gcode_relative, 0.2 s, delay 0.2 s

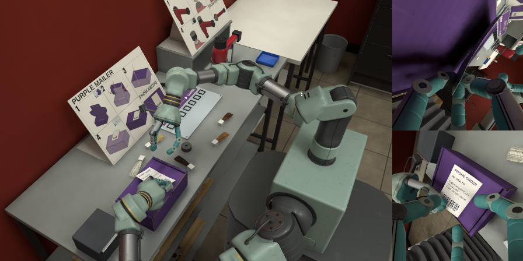R 520 24 969, -10 71 -70, -10 -71 -70, 53, tips 0 -35 146, 30 17 146, -30 17 147. L 450 112 909, 12 -83 -55, 89 -15 42, 0, tips 0 8 146, 7 -4 147, -7 -3 146. Base. Camera 12 672 1849, 35 -62 -70, -87 -49 0

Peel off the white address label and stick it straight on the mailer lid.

T1 G91 G1 X0.0 Y0.0 Z0.0 A0.0 B0.0 C0.0 S53.5
T2 G91 G1 X0.0 Y0.0 Z0.0 A0.0 B0.0 C0.0 S0.1
